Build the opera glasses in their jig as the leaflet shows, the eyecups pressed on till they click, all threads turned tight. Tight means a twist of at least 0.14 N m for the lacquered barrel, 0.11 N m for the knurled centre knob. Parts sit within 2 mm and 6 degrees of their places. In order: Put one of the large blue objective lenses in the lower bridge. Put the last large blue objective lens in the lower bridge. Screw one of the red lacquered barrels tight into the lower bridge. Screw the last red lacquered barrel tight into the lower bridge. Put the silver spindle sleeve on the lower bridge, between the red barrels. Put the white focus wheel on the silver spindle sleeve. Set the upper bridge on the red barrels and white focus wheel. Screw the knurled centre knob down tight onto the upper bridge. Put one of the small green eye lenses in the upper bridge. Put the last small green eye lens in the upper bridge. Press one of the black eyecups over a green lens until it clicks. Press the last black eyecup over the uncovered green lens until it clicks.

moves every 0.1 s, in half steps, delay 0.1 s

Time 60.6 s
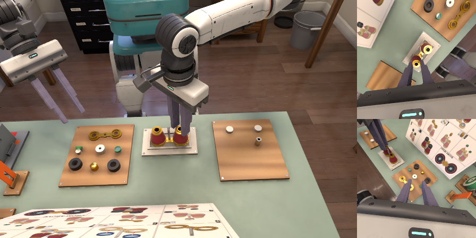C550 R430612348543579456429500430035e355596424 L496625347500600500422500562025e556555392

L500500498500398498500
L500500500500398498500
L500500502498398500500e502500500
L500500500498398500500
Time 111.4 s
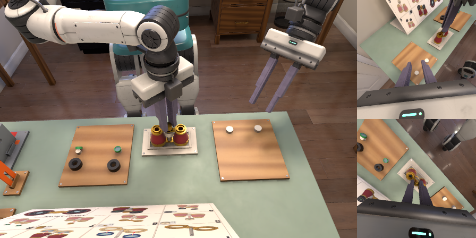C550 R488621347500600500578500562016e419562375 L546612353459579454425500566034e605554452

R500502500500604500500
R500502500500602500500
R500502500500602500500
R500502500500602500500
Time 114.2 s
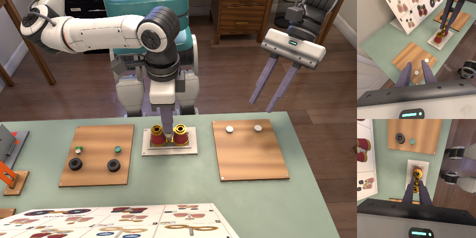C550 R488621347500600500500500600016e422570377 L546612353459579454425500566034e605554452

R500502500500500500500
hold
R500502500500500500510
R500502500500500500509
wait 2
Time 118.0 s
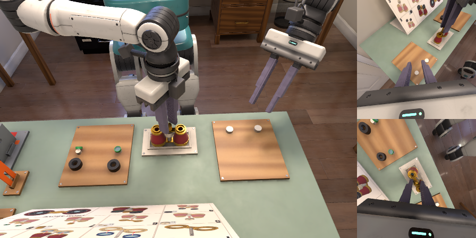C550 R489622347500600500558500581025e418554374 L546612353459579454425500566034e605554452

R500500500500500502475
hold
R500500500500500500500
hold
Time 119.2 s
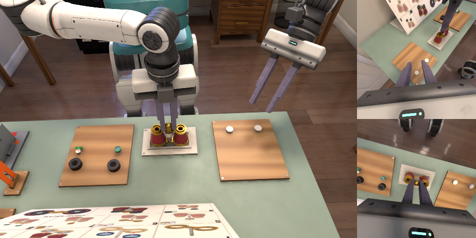C550 R489622347500600500600500502016e419557374 L546612353459579454425500566034e605553452

R500500502500606500500
R500500500500606500500
R500500500500606500500
R500500500500608500500
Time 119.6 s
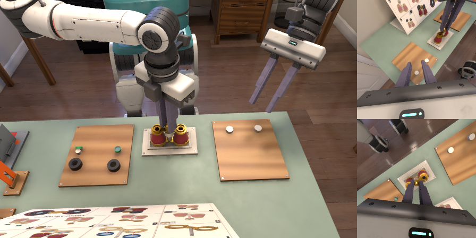C550 R489622347500600500570500429016e419558375 L546612353459579454425500566034e605553452

R500500502500608500500
R500500500500606500500
R500500500500606500500
R500500500500608500500
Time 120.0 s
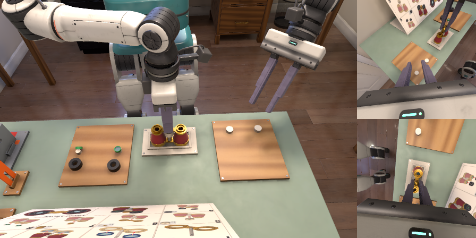C550 R489622347500600500496500400016e419559375 L546612353459579454425500566034e605553452

R500500500500608500500
R500500500500606500500e502514501
R500500500500606500500
R502500500500608500500
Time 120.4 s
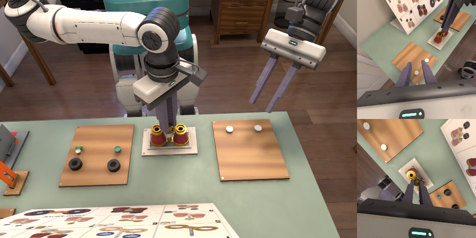C550 R488622347500600500425500434016e419561375 L546612353459579454425500566034e605554452

R500500500500608500500
R500500500498606500500
R500500500500606500500
R500500500500606500500e503518505
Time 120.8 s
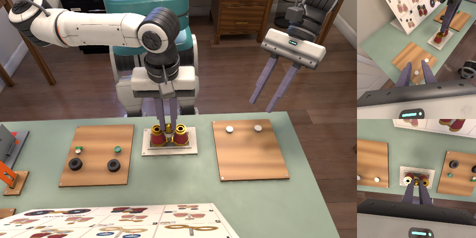C550 R489622347500600500400500500016e420564376 L546612353459579454425500566034e605554452

R500500500500608500500
R500500500500608500500
R500500500500606500500
R500500500500606500500
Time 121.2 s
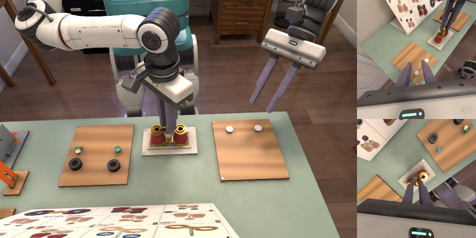C550 R489622347500600500440500580016e421567376 L546612353459579454425500566034e605554452

R500500500500600500500
R500500500500562500500
hold
R500500500500504500500
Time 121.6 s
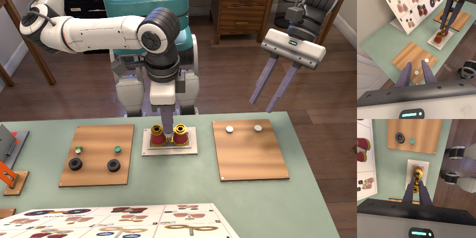C550 R489622347500600500502500600016e422569377 L546612353459579454425500566034e605554452

hold
hold
R500500500500498500510
R500500500500498500509
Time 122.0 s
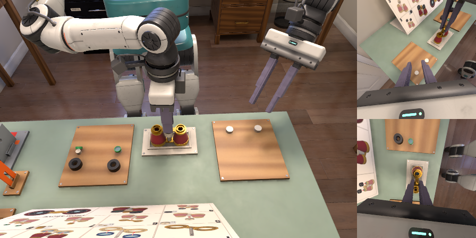C550 R489622347500600500504500600016e422569377 L546612353459579454425500566034e605554452

hold
hold
R500498500500494500500
R500498500500454500500
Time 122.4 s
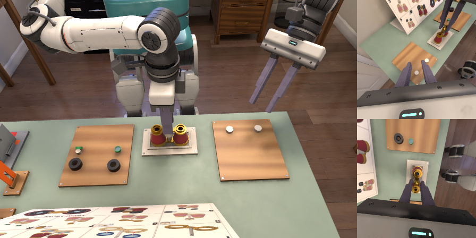C550 R489622347500600500503500600025e422569377 L546612353459579454425500566034e605554452

R500498500500412500500
R500498500500394500500
R500500500500392500500
R500500500500392500500
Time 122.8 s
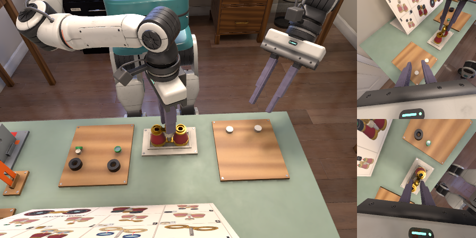C550 R489621347500600500450500587025e421567376 L546612353459579454425500566034e605554452

R500500500500390500500
R500500500500390500500
R500500500500392500500e498494499
R500500500500392500500
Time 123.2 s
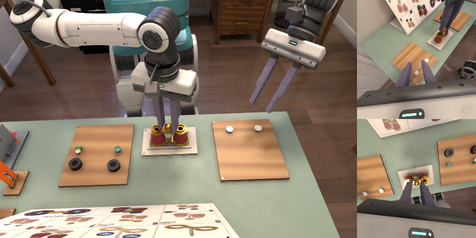C550 R489622347500600500402500521025e420563376 L546612353459579454425500566034e605554452

R500500500500390500500
R500500500500390500500
R500500500500392500500
R500500500502392500500
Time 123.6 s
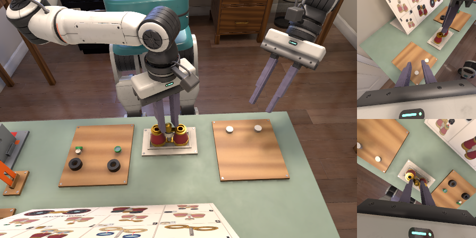C550 R489622347500600499419499442025e419561375 L546612353459579454425500566034e605554452

R500500500502390500500
R500500500500390500500
R500498500500392500500
R500500500500392500500
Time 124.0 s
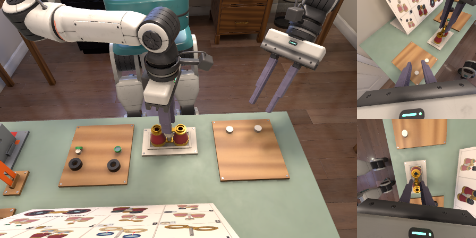C550 R489622347500600500478500402025e419559375 L546612353459579454425500566034e605554452

R500500500500392500500
R500500500500390500500
R500500500500390500500
R500500500500392500500e500502500
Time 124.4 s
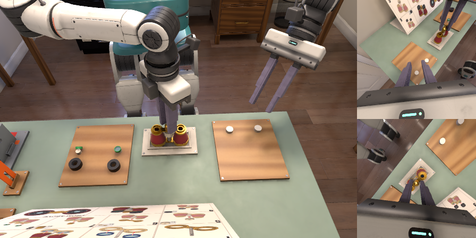C550 R489622347500600500566500425025e419557374 L546612353459579454425500566034e605554452

R500500500500392500500
R500500500500390500500
R500500500500390500500
R500500500500392502500
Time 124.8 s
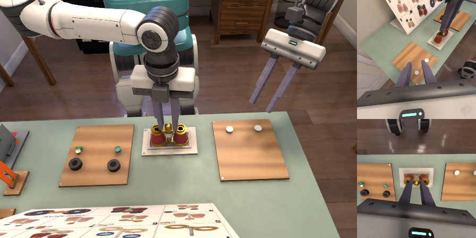C550 R489622347500600500600500498025e418557374 L546612353459579454425500566034e605554452

R500500500500394502500
R500500500500404500500
R500502500500420500500
R500502500500454500500
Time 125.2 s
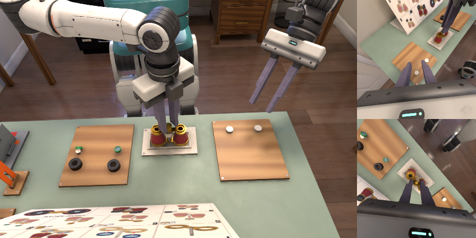C550 R489622347500600500572500570025e419555374 L546612353459579454425500566034e605554452

hold
R500500500500498500500
R500500500500500500475
hold
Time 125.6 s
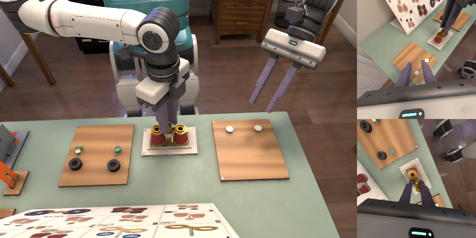C550 R489622347500600500556500583025e419555374 L546612353459579454425500566034e605554452

hold
hold
hold
hold
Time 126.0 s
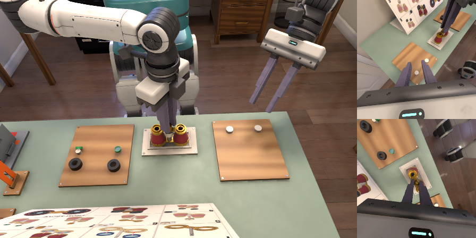C550 R489622347500600500556500583017e419555374 L546612353459579454425500566034e605554452

R500500500500508500500
R500500500500546500500
R500500500500586500500
R500500500500602500500
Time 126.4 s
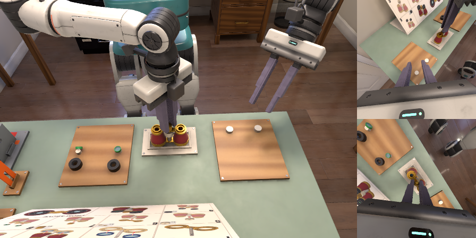C550 R489622347500600500574500567017e419555374 L546612353459579454425500566034e605554452

R500500500500606500500
R500500500500606500500
R500500500500606500500e500514502
R500500500500608500500
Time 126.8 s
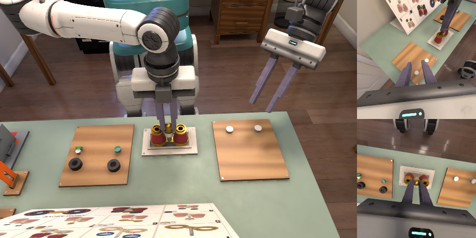C550 R489622347500600500600500493017e419556374 L546612353459579454425500566034e605554452

R500500502500608500500
R500500502500606500500
R500500500500606500500
R500500500500608500500
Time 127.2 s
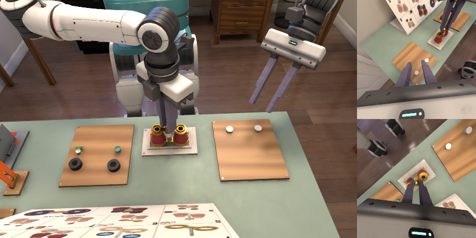C550 R489622347500600500563500422017e419558375 L546612353459579454425500566034e605554452

R500500500500608500500
R500500500500606500500
R500500500500606500500
R500500500500608500500
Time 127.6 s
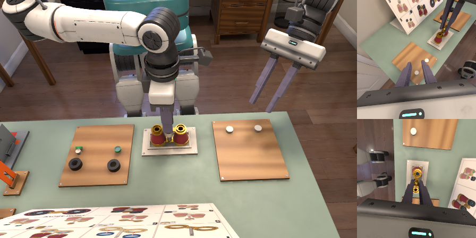C550 R489622347500600500496500400017e419559375 L546612353459579454425500566034e605554452

R500500500500608500500
R500500500500606500500
R500500500500606500500
R502500500500606500500e503516503
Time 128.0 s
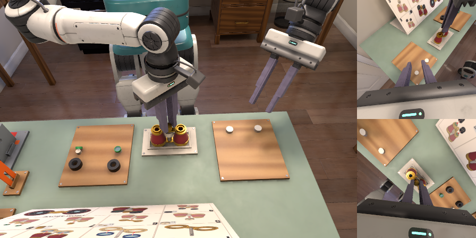C550 R488622347500600500418500442017e419561375 L546612353459579454425500566034e605554452

R500500500500608500500
R500500500500608500500
R500500500500606500500
R500500500498606500500
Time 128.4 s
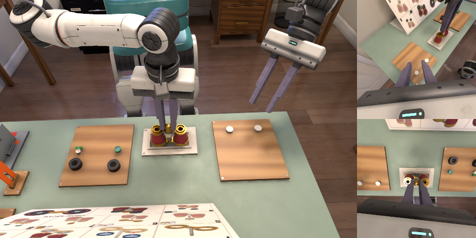C550 R489622347500600500402500520017e420564376 L546612353459579454425500566034e605554452

R500500500498606500500
R500500500500608500500
R500500500500608500500e506518507
R500500500500606500500
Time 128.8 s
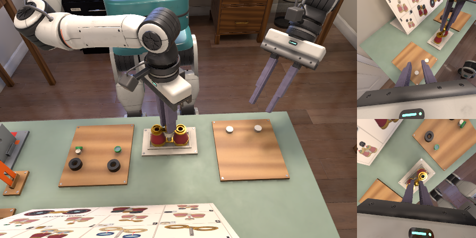C550 R489622347500600500439500579017e421566376 L546612353459579454425500566034e605554452

R500500500500598498500
R500500500500562500500
R500500500500522500500
hold
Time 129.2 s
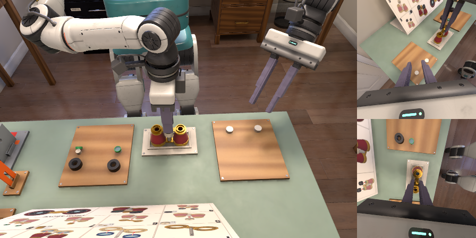C550 R489622347500600500503500600017e422569377 L546612353459579454425500566034e605554452

hold
R500500500500500500510
R500500500500500500509
hold
